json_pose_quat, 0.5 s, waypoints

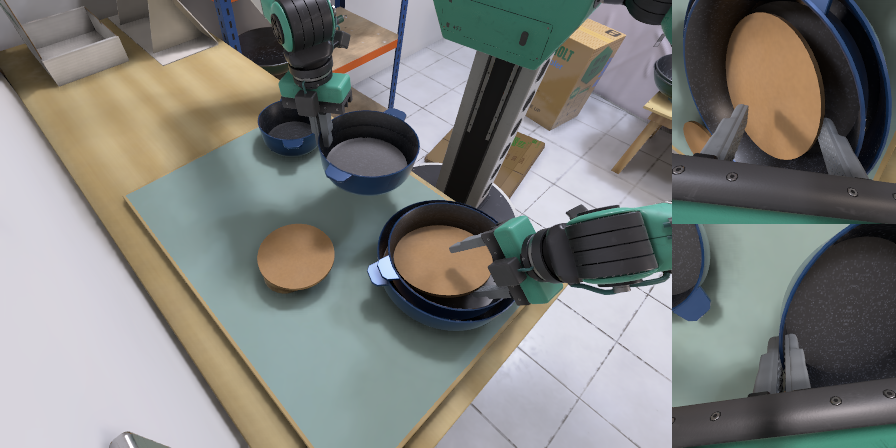R 568 -99 146, -4 12 -99, -32 94 12, 4. L 603 239 84, 0 -55 -84, 26 81 -53, 68. Camera 974 273 601, -47 -39 -79, -64 77 0
{"right": {"position": [0.568, -0.099, 0.146], "rotation": [0.012, 0.163, -0.985, -0.061], "gripper": 0.004}, "left": {"position": [0.603, 0.239, 0.084], "rotation": [0.036, 0.124, 0.950, -0.285], "gripper": 0.068}}

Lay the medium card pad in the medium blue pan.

{"right": {"position": [0.568, -0.099, 0.147], "rotation": [0.013, 0.162, -0.984, -0.066], "gripper": 0.000}, "left": {"position": [0.605, 0.238, 0.063], "rotation": [-0.018, 0.150, 0.979, -0.139]}}
